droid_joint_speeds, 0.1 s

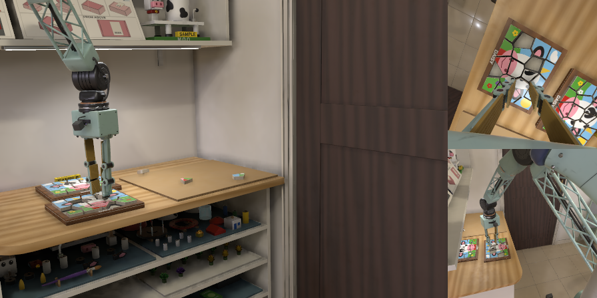R joints -33 41 100 0 39 16, 695 434 58, 0 0 -100, -29 96 0, 40. Torso joints 7. Base. Camera 111 -885 425, 62 76 -18, 77 -64 -3

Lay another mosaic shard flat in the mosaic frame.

[0.00, 0.02, 0.01, 0.00, -0.03, 0.00, 0.83, 0.000, 0.000, 0.000, 0.00]
